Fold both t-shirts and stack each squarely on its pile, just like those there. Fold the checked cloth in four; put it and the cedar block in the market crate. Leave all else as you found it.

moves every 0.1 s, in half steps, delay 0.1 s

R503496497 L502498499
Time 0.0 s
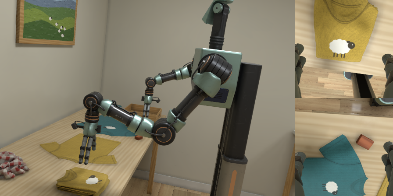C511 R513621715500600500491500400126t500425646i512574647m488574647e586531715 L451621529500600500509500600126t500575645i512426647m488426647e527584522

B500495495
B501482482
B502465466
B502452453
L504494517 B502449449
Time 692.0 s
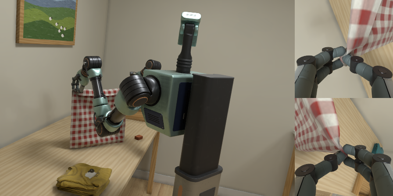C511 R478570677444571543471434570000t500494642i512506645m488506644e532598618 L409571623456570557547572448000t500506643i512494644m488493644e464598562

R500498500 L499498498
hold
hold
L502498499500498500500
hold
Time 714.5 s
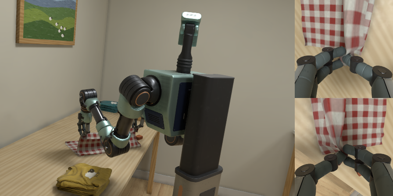C511 R496629666476596512441475577000t500494642i512506645m488506644e553616606 L427629612492597524561524425000t500506643i512495644m488493644e478614546

R485524520496502483500 L486524521484500500500
R485526520499500483500 L486524521484502500500
R485524520497500484500 L488524520486502499500
R484522518497500487500 L487522519486500499500
R487522519497500490500 L487522519489500499500
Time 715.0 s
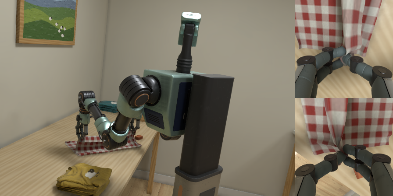C511 R492637672492599509439488578000t500494642i512506645m488506644e545611612 L423637618493599509561511422000t500506643i512495644m488493644e474608555

R487522519497500490500 L487522519490500498500
R487520519497500493500 L487522519495500497500
R485520517496500495500 L484520518497500497500
R485522517496500498500 L484520515497500497500
R485520517497500500500 L485520517497500497500
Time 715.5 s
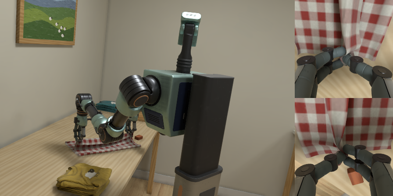C511 R488643676498600505438495579000t500494642i512506645m488506644e542607617 L419643622496600503562505421000t500506643i512495644m488493644e469604558

R487518516497500500500 L487520516497500497500
R489518514497500500500 L487518516
R490516513497500500500 L489514512499500498500
R490514510497500500500 L490512510499500498500
R492510509497500500500 L491510508500500497500
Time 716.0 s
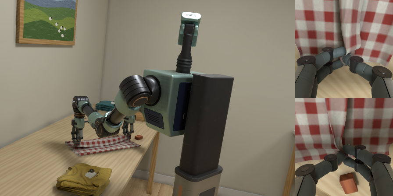C511 R484648681499600502438498579000t500494642i512506645m488506644e540602623 L416648627499600500562501421000t500506643i512495644m488493644e463598562

R494508505 L494508505500500497500
R495504504 L495506504
R497502503500500500500 L497504503
R498500501 L500500500500500500500
L502498499
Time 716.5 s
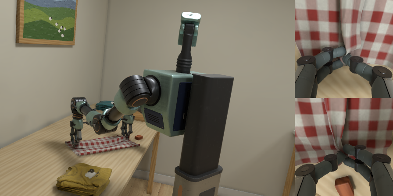C511 R483650682500600501438500579000t500494642i512506645m488506644e539600625 L414650628500600500562500421000t500506643i512495644m488493644e461596563

R502498499
hold
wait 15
R500496500 L498496501
R497494503 L495494504
R494494508497500500500 L492492506
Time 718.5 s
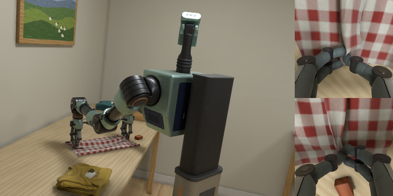C511 R483650683500600501438499579000t500494642i512506645m488506644e539600625 L414650629500600500562500421000t500506643i512495644m488493644e461595563

R492494509 L491494508
R493496511 L490496510
R492498509 L490498510
R493500511 L492502509
R492504509 L492504509
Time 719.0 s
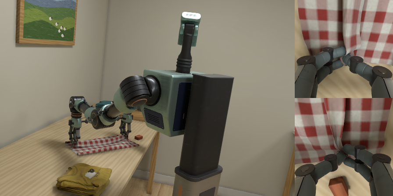C511 R480650686500600499438501579000t500494642i512506645m488506644e537595629 L411650632500600500562500421000t500506643i512495644m488493644e457589566

R495506507 L495504507
R498504504 L498504504
R500500503
hold
hold
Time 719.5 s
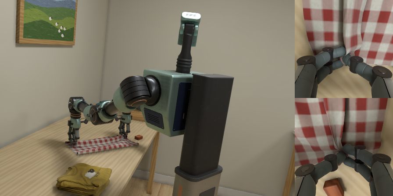C511 R479651687500600499438501579000t500494642i512506645m488506644e536593631 L410651633500600500562500421000t500506643i512495644m488493644e456587568

L502498496
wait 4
R500500497501500502500 L500500500
R499504498504500502500 L498504501501500502500
R498506501505500503500 L498504501504500505500
R498506501507500505500 L498506501504500505500
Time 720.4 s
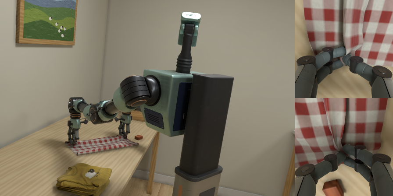C511 R479652687499600501438499579000t500494642i512506645m488506644e536594630 L409652634499600501562501421000t500506643i512495644m488493644e456586568

R500506500505500503500 L498506501505500503500
R500506500505500503500t500516491i500486493m500487494 L498504501t500483491i500512495m500513495
Rt500513494i500489495m500490496 L498502501503500503500t500487493i500509496m500510496
R500500500503500503500t500511495i500490496m500492497 L498498501503500503500t500488494i500508496m500509496
R498496504503500503500t500507497i500494497m500495498 L500496503505500503500t500493496i500505498m500506498
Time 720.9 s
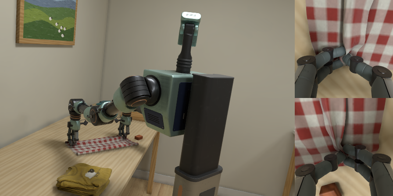C511 R478654688496600505439494579000t500494643i512507645m488506645e537596629 L408654635496600504562505421000t500506643i512494644m488493645e456588567

R498496504505500503500t500497501i500502500m500503501 L500494503505500503500t500503501i500497501m500498501
R497494505507500505500t500489503i500508501m500509502 L497494503507500505500t500511502i500490502m500492502
R495494504507498505500t500490503 L497494503507500505500t500510502
R497494505507500505500t500487502i500511501m500511501 L498496504507500505500t500513502i500488501m500489501
R497494505507500505500t500495500i500505500m500505500 L497494505507500505500t500505501i500495501m500495501
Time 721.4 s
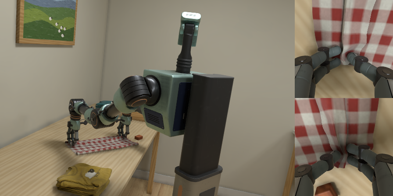C511 R477653690492599510439487578015t500483646i512515646m488515647e538598627 L407653637493599509561512422016t500517645i512484646m488485646e458591566

R497496505507500505500t500492500i500508500m500508500 L497494505507500505500t500508500i500492500m500491500
R495494504508500506500t500497500i500504500m500504500 L495494504507500505500t500504500i500496500m500496500
R497494503508500506500t500492500i500509500m500508500 L497496505507500505500t500508500i500492500m500492500
R498496504507500505500t500497500i500504500m500504500 L498494504507500505500t500503500i500496500m500496500
R497494505507500505500t500492500i500508500m500508500 L498494504505500506500t500507500i500492500m500492500
